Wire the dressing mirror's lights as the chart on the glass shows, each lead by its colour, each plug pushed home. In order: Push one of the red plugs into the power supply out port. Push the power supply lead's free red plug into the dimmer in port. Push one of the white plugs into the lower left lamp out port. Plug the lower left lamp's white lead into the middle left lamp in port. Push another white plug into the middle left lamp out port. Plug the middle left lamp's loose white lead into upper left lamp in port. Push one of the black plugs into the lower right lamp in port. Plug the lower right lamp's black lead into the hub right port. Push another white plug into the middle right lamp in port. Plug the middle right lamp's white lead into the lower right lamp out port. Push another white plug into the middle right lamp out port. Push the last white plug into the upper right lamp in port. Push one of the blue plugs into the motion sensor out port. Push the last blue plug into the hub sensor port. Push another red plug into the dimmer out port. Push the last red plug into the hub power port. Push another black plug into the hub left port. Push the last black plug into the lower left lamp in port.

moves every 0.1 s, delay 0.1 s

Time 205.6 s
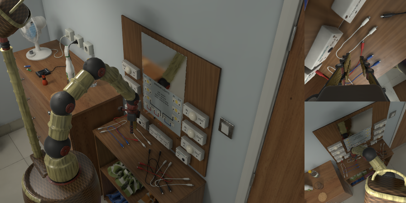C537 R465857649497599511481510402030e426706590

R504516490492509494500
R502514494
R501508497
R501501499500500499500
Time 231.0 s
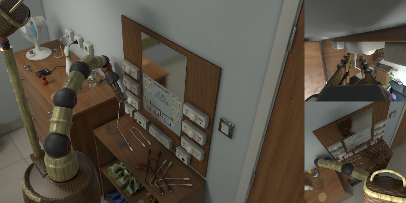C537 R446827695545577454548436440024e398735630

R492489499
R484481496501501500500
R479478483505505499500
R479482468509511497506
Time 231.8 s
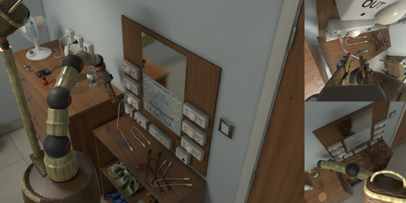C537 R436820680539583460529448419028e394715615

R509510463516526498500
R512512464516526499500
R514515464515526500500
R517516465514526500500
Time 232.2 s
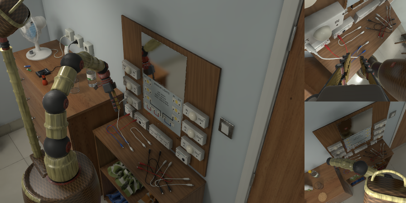C537 R440825664529591470493470405030e398705600

R518519467513525500500
R519520468512525501500
R519522468511525502500
R519523469511525502500
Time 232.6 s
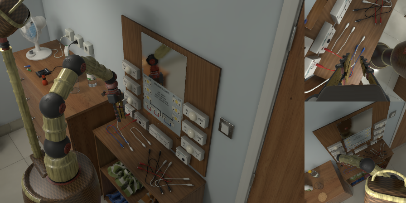C537 R448834650518596479457489410030e404702589

R518526469510525502500
R518527469509524503500
R517529471507521503500
R516530474506517502500
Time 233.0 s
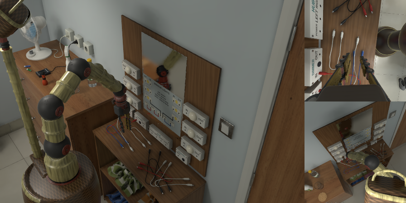C537 R456846637508599489427498432030e411703582

R512529479504512502500
R509526484502507501500
R505521490501503500500
R502515494
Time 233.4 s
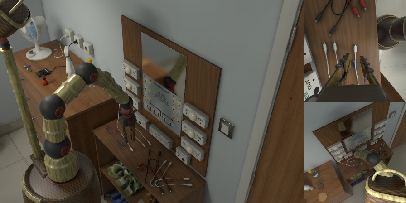C537 R461859628503600494415499447030e419708581

R500508497
hold
R500498499
hold
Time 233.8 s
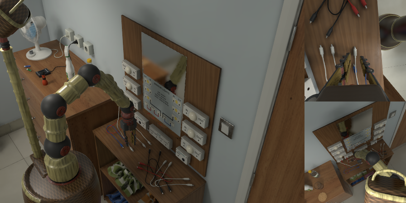C537 R462864627503600495415500448030e421711583

R500499499500500500492
R500504499
R500509499501501500500
R500513498
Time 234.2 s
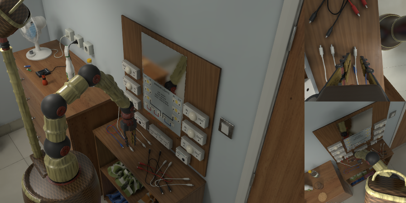C537 R462866627503600494415500448030e421711583

R501513498
R500510498
R500506498
R499503498
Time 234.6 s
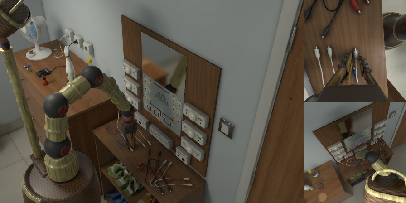C537 R462871627503600495414500448022e423715585

hold
hold
R500498499500500499478
hold
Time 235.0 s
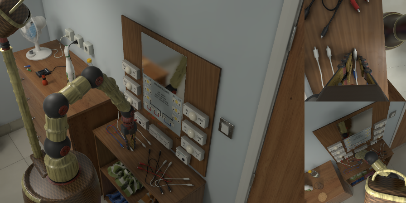C537 R462872626503600495414500448022e423716585

R500498499500500500500
hold
hold
hold
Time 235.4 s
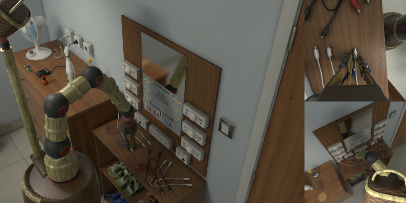C537 R462872626503600495414500448015e423716585

hold
hold
hold
hold
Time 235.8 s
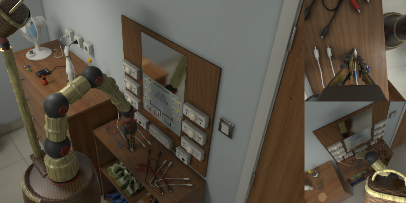C537 R462872626503600495414500448011e423716585

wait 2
R499488501501499501500
R499476503502496501500
R498465508505490503500
R496461512509483506500
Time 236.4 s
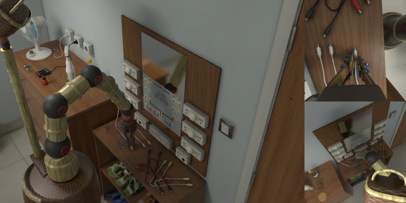C537 R462867627503600497416501446011e422712583

R496459516512478507500
R495460516514475507500
R495460517517473506500
R495461517518473505500
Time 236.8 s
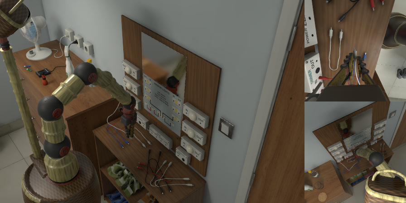C537 R460851634494599512436505424011e418704575

R495461518519473504500
R494461519520474503500
R495461519521475501500
R496461519521475499500
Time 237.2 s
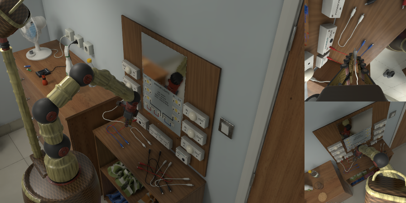C537 R457835641480592532469525408011e415700567

R496462519522476498500
R497462520524477497500
R499463520525478495500
R500464521525479494500
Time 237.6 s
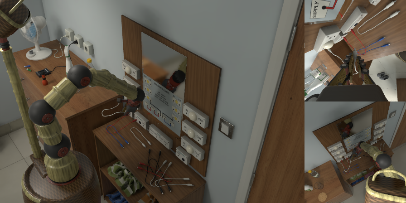C537 R456819650468580550503554416011e414700562

R503465522524482494500
R505468522523484494500
R508473521518488495500
R509478519513492496500
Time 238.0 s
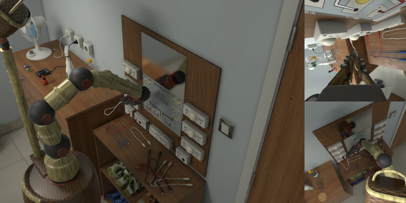C537 R457805660459564565530577443011e416703562

R510484515508496498500
R510491511504499499500
R506495505
R502497501501500500500
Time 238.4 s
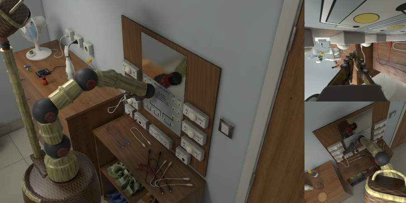C537 R461799667456557569537582455011e420705565

hold
hold
hold
hold
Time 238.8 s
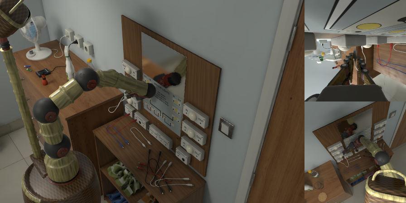C537 R461799668456557569537582456011e421706565

hold
R502499498500499500500
R503499498
R503499499
R502499500
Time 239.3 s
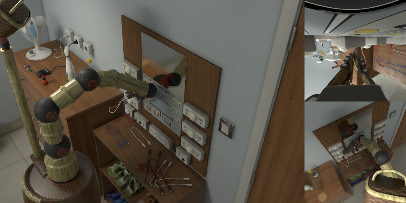C537 R462799668455557569537582456011e422706566

R502499500
R503498501
R503498501
R504498502501500499500
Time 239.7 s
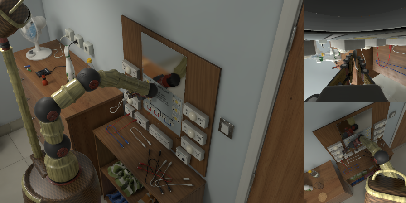C537 R464799669455557569537582457011e423707566

R505498502
R506498503
R507498504
R508498504
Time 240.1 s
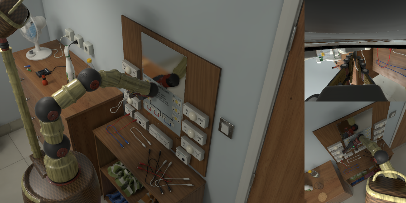C537 R464799669454557568538582457011e425708568

R508498504
Re498507498
hold
hold
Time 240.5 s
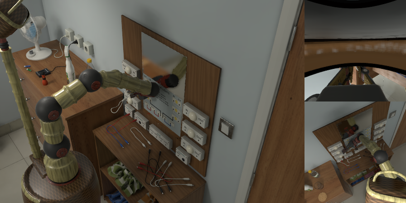C537 R465799670454557568538582457011e425709568

R502498500500501499500
R500498498500500500500
hold
R499499497500501499513
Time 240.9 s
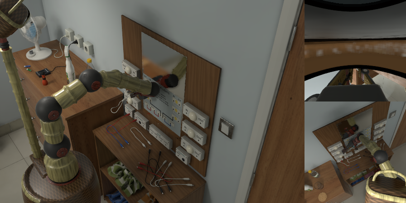C537 R465799670453557568538582457011e425709568

R499499497500501499500
Re501506500
hold
hold
